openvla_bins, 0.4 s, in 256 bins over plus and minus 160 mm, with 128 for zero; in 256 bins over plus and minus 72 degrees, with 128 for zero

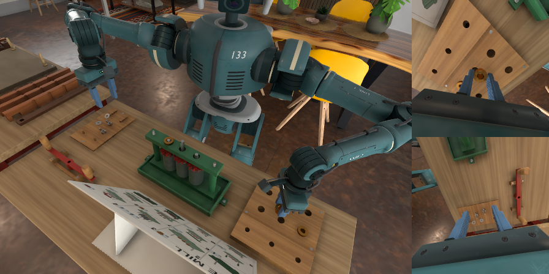R -323 -125 727, -5 70 71, -52 59 -61, 51. L 219 205 652, -5 70 71, 7 -71 70, 29. Base. Camera 1475, 5 -70 -72

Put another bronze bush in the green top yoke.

128 128 128 128 128 128 118 88 76 124 128 136 135 0 128 128 128
